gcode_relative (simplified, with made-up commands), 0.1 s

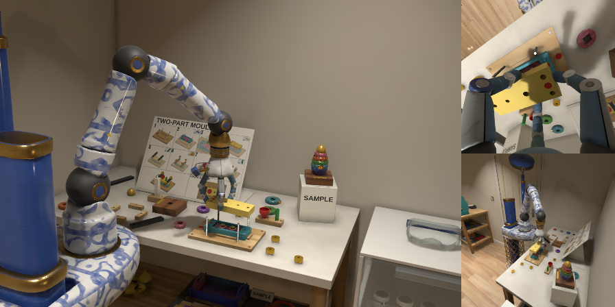R 396 -227 112, -1 -2 -100, 85 53 -2, 61, tips 0 -40 146, 31 18 146, -35 19 146. Base. Camera -926 -797 708, 89 36 -29, 39 -92 4

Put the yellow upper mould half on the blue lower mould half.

G91 G1 X-0.1 Y-0.3 Z-12.0 A0.2 B0.1 C-0.1 S46.4
